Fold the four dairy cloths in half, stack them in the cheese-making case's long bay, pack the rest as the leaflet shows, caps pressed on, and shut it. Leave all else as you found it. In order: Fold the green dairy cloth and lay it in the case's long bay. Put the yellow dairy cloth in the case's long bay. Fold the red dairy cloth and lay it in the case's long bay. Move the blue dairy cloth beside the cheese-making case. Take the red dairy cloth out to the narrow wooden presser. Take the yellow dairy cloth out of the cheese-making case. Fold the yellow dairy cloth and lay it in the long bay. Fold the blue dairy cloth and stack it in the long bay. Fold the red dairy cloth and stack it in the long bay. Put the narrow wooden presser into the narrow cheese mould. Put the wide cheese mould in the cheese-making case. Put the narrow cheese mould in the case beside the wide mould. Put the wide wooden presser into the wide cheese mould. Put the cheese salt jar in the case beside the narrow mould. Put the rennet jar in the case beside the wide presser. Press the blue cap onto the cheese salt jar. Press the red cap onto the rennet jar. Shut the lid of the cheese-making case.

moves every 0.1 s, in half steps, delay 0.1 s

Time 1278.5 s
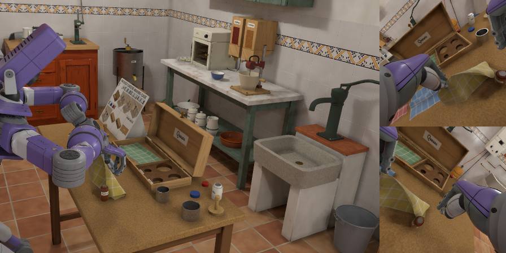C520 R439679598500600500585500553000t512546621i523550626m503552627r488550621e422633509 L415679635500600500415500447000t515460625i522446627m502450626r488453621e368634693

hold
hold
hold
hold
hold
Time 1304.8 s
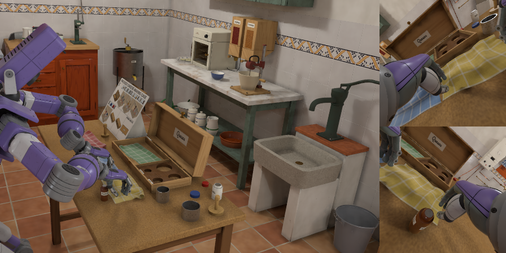C520 R444705599517598511578480559015t515532624i521562625m504562625r487563621e418643506 L420705643518598510416521449016t515469624i521438625m504438625r487438622e362650694

R493504496 L492504494
R498502499
hold
hold
R500504500 L502504499
R500506500 L502506501
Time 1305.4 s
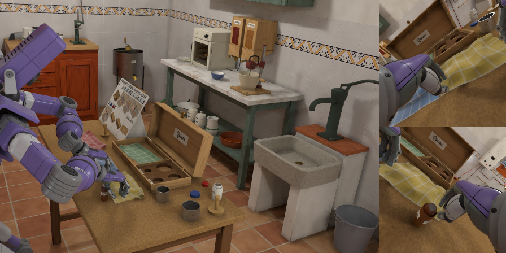C520 R443706598517598511578480559015t515532624i521562625m504562625r487563621e418644505 L419706641518598510416521449016t515469624i521438625m504438625r487438622e362651694

R500510500 L501510502
R502512501 L501512502
R502514501e504500507 L501514502
R501514502 L502514501
R502512501 L504514501
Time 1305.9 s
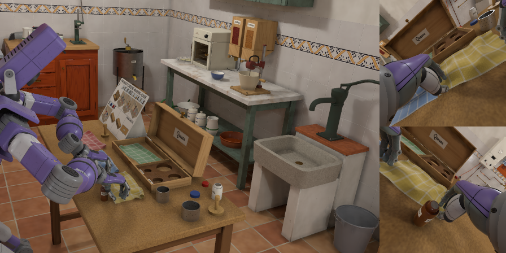C520 R443709599517598511578480559015t515532624i521562625m504562625r487563621e418644506 L419709642518598510416521450016t515469624i521438625m504438625r487438622e362653694

R505512503 L505510503
R509506503 L508506506
R512506507 L513506509
R517506509t500501500 L516506512
R519508509 L519508513t501496499e504494501
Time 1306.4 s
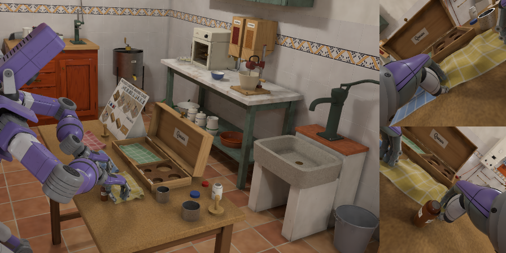C520 R444710599517598511578480559018t515529625i521562625m504562625r487563621e419645507 L420710642518598510416520450019t514472625i521438625m504438625r487438622e362653693

R519508509t500506499 L519508513t502494499
R519510507t500509499 L516510512t502491499
R518510505t500512498 L513508509t502492499
R514510504t501513498 L509508508t503490498
Rt500514497 L509508508t503491498
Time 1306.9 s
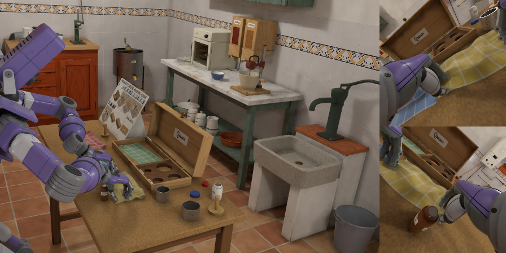C520 R446710601516598510578481559022t515525626i521562625m504562625r487563621e420645509 L423710644517598510416520450019t514472625i521438625m504438625r487438622e362652694

R507508502501500498500 Lt503492498
R504506501t501508498 L502504501
Lt501498500
Rt501501500 Lt500499500
Rt501499501 Lt500501501
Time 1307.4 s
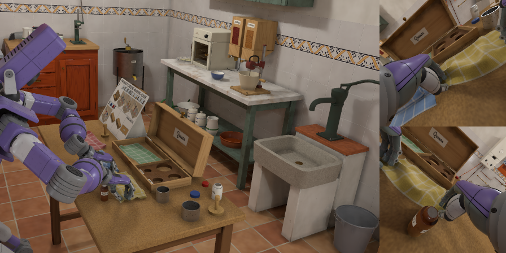C520 R447711601517598511578480559009t515538623i521562625m504562625r487563621e420646509 L424711645518598510416520450011t516464623i521438625m504438625r487438622e362652694

Rt500497501
Rt500494501i500502500m500502500r500502500 Lt500502501
R500498500498502501500t500492501 Lt500503501
R499496498499502502500t500491501i500502500 Lt499504501
R499494498499502504500t500492501 Lt499504501
R499492498497504505500t500494501 Lt499505501
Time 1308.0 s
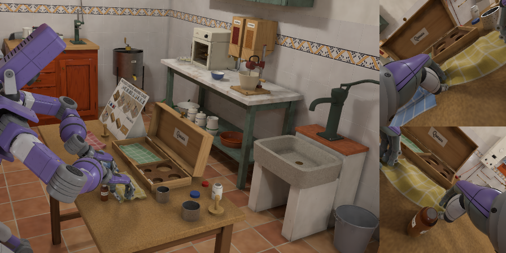C520 R447710601516598510579481558018t515531624i521564625m504564625r487565621e420646509 L424711645518598510416521450012t516465624i521438625m504438625r487438622e362652694

R498490499497504505500t500498501 Lt499506501
R496488499497502505500t500501500
R497490497495502506500 Lt499507501
R497492497496500507500
R495492497498500507500 Lt499507501
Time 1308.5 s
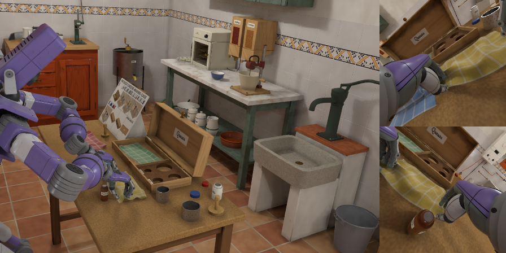C520 R446708600512599507581487557020t515529624i521564625m504564625r487565621e421644509 L424710645518598510416521449013t516466624i521438625m504438625r487438622e362652694

R494494495497500505500 Lt499507501
R489498493495500506500 Lt499508501
R487500491495500506500
R487502491496500507500
R492504494496500507500 Lt499506501r500501500
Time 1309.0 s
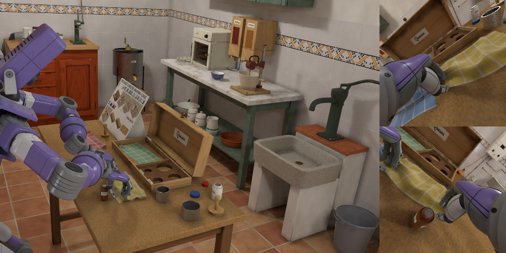C520 R444707599506600504582493557020t515529624i521564625m504564625r487565621e421643509 L424711645518598510416521449014t515467623i521438625m504438625r487438622e362652694

R495510497496500507500 Lt500498500i500503499m500502499r500506500
R498514499495500506500 Lt500493499i500505499m500503499
R501514502497500505500 Lt501490497i500506498m500504498
R506512505497500505500 Lt501492498m500503499
R511508507 Lt500497499i500502500r500501500
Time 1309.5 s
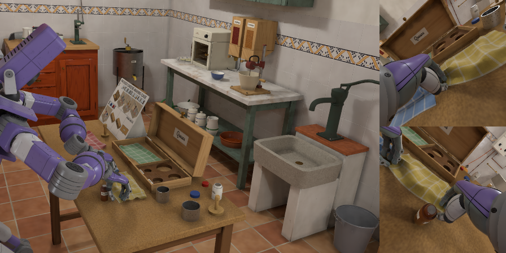C520 R443710598500600500582499557020t515529624i521564625m504564625r487565621e421643510 L424711645518598510416521450003t516460622i521443624m504441624r487443622e362652694

R513504509500500500500 Lt499503501i500499501m500500501
R515502510501500498500 Lt499505502i500498501r500501500
R515500508503500495500e506494507 Lr500502500
R513500509e506496507 Lt500503501
R511500507501500498500 Lt500503501
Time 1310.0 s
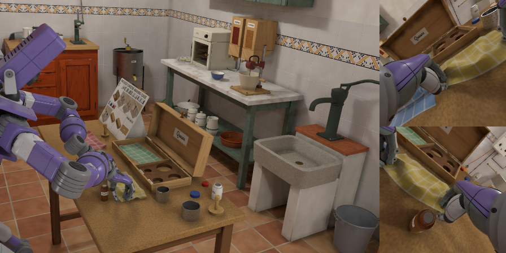C520 R446710600502600501582498557020t515529624i521564625m504564625r487565621e423644512 L424711645518598510416521449005t515462623i521442624m504441625r487445622e362652694

R507502504 Lt500503501i500499501
R505500503 Lt500504501
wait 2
Lr500501500
hold
Rt500499500i500501500m500501500r500501500 Lr500499500
L500500500501500502500t500506501i500497500m500497501r500494500
